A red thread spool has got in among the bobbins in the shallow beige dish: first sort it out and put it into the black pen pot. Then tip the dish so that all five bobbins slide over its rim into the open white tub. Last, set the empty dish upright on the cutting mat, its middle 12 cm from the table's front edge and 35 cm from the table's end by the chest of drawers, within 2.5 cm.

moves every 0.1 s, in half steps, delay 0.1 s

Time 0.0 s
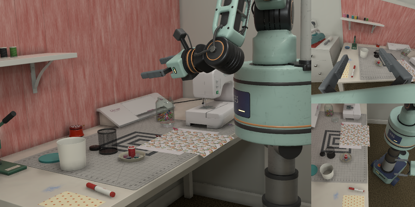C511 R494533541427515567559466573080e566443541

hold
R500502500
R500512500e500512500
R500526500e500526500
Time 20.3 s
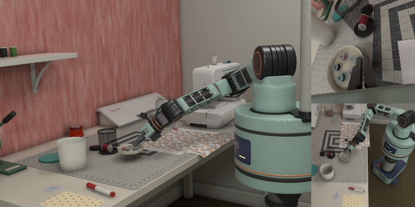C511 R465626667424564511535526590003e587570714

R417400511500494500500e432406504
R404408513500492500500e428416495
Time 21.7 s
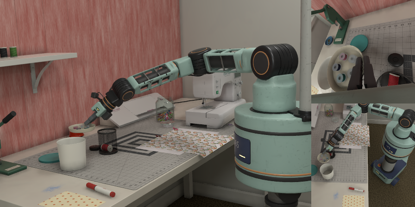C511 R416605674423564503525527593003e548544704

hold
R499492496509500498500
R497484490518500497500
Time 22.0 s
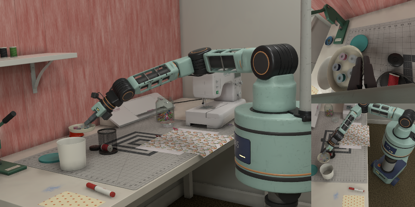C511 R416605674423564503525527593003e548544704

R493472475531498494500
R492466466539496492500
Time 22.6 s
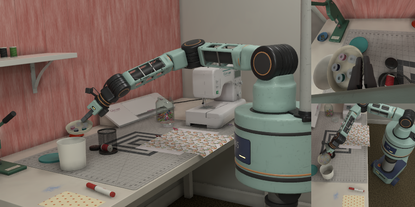C511 R414599667427565519524499597003e539533697

R495466481550502487500
R497468482550502487500
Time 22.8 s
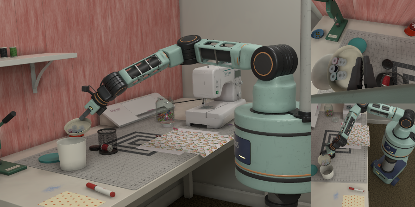C511 R413596665429565528524485596003e534529693

R495470481549500488500
R497470480547500486500e451464434
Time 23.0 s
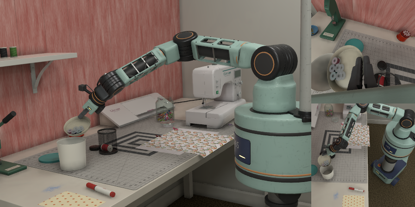C511 R413593663432563538523470592003e530525688

R494474476547500486500e452474431
R494476472550500487500e451480427
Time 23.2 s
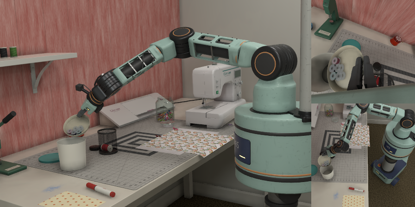C511 R412591662434560546522457587003e526521682

R492480471550500487500e450486422
R491480469550502487500e452492421
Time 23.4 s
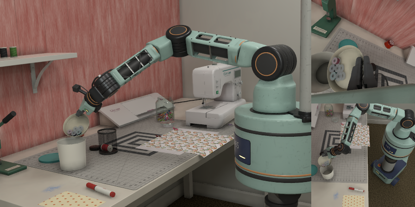C511 R412589660436555554520444581003e522519677

R492482466549502488500e453498420
R490484465549502488500e455506419
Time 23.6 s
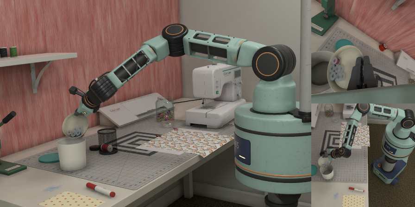C511 R411588657438549562517432572003e518518670

R491486462549500488500
R491490462547500486500
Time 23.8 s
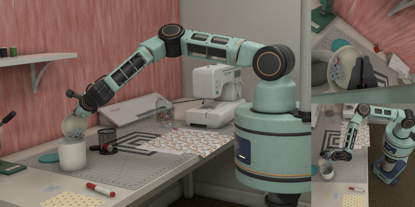C511 R410586654440542568515422561003e514518663

R491492459547500486500
R490494457547500486500e466522417
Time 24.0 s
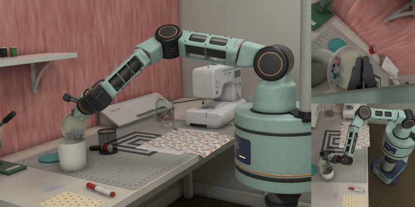C511 R409585651442535574512414550003e511519657

R490496457550500487500e468534419
R490496457550500487500e469538418
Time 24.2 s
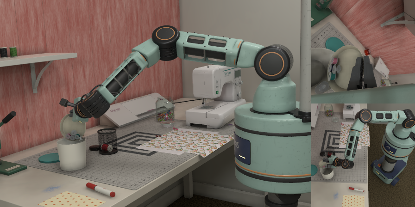C511 R409585648443527578508408538003e508520650

R490498457550500487500e474528407
R490500455549500488500e476524397
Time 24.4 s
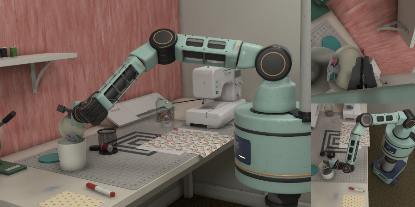C511 R408585645444518581504403524003e505524643

R489500456549500488500e480522389
R490502457547500489500e486524390
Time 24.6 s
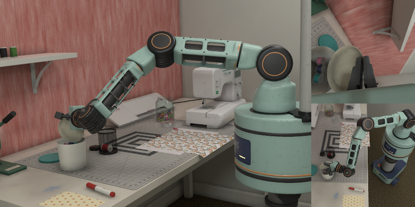C511 R407585641444508583500400510003e503526635

R491502462541500488500e491524403
R494504469533500490500
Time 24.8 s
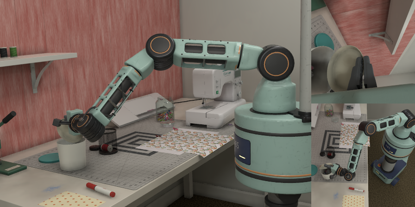C511 R406585637445498583497400496003e502527626

R495502481521500494500
hold
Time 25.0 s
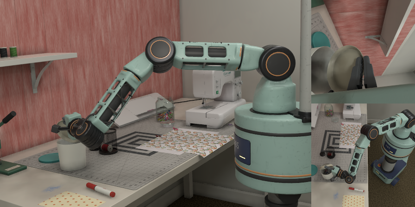C511 R405586634444491583494401485003e501530619

hold
hold
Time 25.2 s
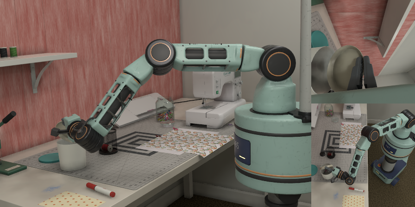C511 R405586633444488582493402481003e501531617

hold
hold
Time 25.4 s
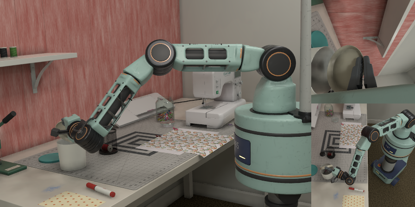C511 R405586633444488582493402481003e501531617

R507492500495502504500
R518484497488504507500
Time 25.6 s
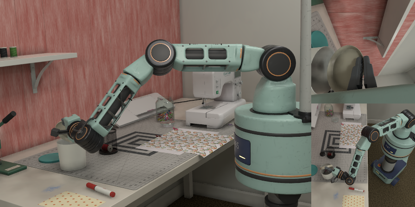C511 R405586633444488582493402481003e501531617

R534472494475506514500
R547466492467506520500
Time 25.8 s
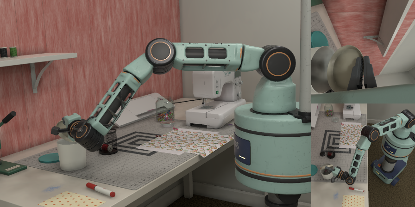C511 R406584633445490583495401484003e501530617

R557466492461508525500
R563472490460508526500e512438539
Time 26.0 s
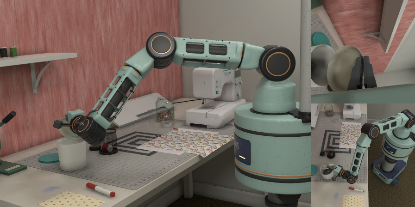C511 R409582632447493584499400492003e502525619

R566480487457510526500e513444540
R567486486457510526500e515450542
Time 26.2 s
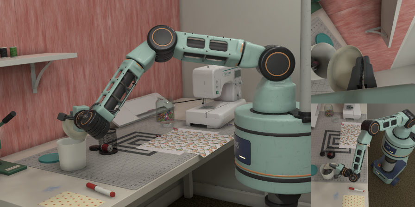C511 R415579631449501586508401506003e503519621

R567496486457510526500e517446525
R567504486458510525500e517448519
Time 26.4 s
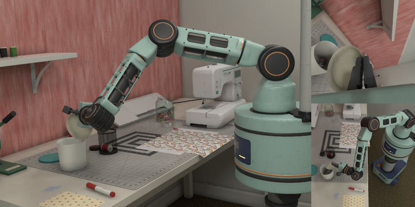C511 R421579630451508587516403518003e504515625

R567510486458510525500e517454522
R567518486457510526500e514468535
